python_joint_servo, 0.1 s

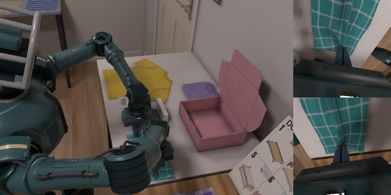R joints 116 27 -127 103 -71 63 -31, 447 -126 18, 0 -1 -100, 100 8 0, 2. L joints 100 27 -106 105 97 -76 -9, 421 72 19, 0 -1 -100, -100 -9 0, 2. Torso joints 253. Base. Camera 249 -710 830, 20 76 -61, 97 -23 3
right.servo_j([2.021, 0.469, -2.224, 1.796, -1.240, 1.096, -0.538])
right.gripper.move(0.002)
left.servo_j([1.753, 0.469, -1.854, 1.829, 1.686, -1.333, -0.162])
left.gripper.move(0.002)
torso.move(0.253)
base.move(0.000, 0.000, 0.000)

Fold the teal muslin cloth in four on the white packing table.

right.servo_j([2.020, 0.468, -2.224, 1.796, -1.241, 1.097, -0.539])
right.gripper.move(0.000)
left.servo_j([1.752, 0.470, -1.855, 1.830, 1.685, -1.333, -0.161])
left.gripper.move(0.000)
